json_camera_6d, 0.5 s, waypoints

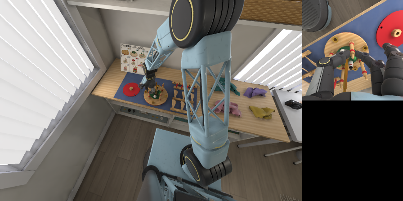R -20 -90 920, -4 48 88, -70 -64 31, 10, tips 0 -18 175, 30 95 176, 0 15 178, -30 95 176. Base. Camera 899, 0 -51 -86
{"arm": {"position": [-0.020, -0.090, 0.920], "rotation": [-0.710, 0.603, -0.363, -0.703, -0.640, 0.311], "gripper": 0.010, "thumb": [0.000, -0.018, 0.175], "index": [0.030, 0.095, 0.176], "middle": [0.000, 0.015, 0.178], "ring": [-0.030, 0.095, 0.176]}, "base": [0.000, 0.000, 0.000]}

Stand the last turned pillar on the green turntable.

{"arm": {"position": [-0.020, -0.090, 0.918], "rotation": [-0.710, 0.603, -0.363, -0.702, -0.640, 0.311], "gripper": 0.013, "thumb": [0.000, -0.019, 0.175], "index": [0.030, 0.095, 0.176], "middle": [0.000, 0.017, 0.178], "ring": [-0.030, 0.095, 0.176]}, "base": [0.000, 0.000, 0.000]}
